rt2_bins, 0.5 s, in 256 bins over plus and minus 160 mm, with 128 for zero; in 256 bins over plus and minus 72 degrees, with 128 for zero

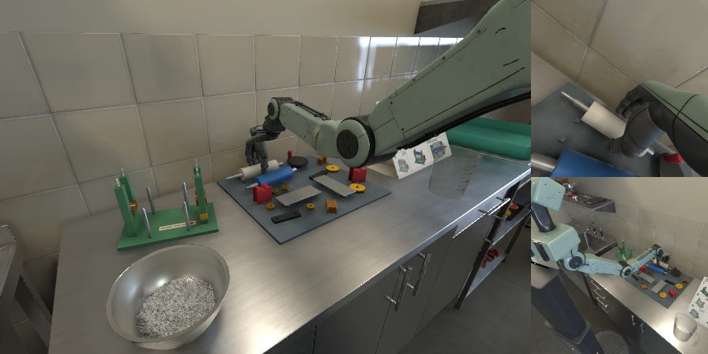R 779 -308 51, 0 0 -100, 94 -34 -1, 59, tips 20 17 149, 27 95 150, 5 96 150, -16 96 145. Base. Camera 209 378 448, 55 -71 -45, -79 -61 -2

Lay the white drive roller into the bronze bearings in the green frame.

0 128 128 124 128 128 128 125 128 129 128 128 128 128 128 128 128 128 127 128 128 128 128
